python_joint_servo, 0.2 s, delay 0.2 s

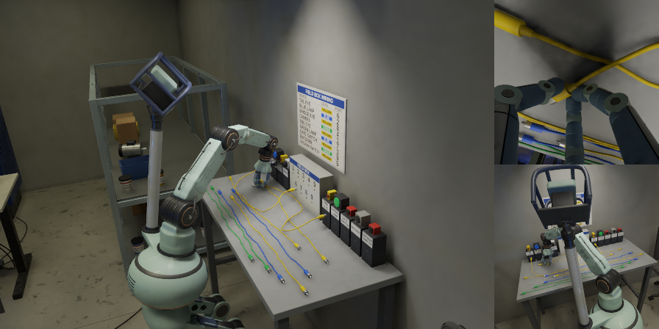R joints -23 34 72 7 72 128, 485 265 24, -20 13 -97, -31 -95 -6, 7, tips 0 -24 145, 3 0 145, -7 0 146. Torso joints 149. Base. Camera -449 -1506 937, 41 84 -37, 88 -46 -7
arm.servo_j([-0.408, 0.592, 1.248, 0.128, 1.252, 2.238])
arm.gripper.move(0.007)
arm.move_thumb(0.000, -0.024, 0.145)
arm.move_index(0.003, 0.000, 0.145)
arm.move_middle(-0.007, 0.000, 0.146)
torso.move(0.149)
base.move(0.000, 0.000, 0.000)

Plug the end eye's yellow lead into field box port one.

arm.servo_j([-0.404, 0.619, 1.231, 0.115, 1.259, 2.152])
arm.gripper.move(0.022)
arm.move_thumb(0.000, -0.004, 0.137)
arm.move_index(-0.023, -0.014, 0.124)
arm.move_middle(0.022, -0.013, 0.124)
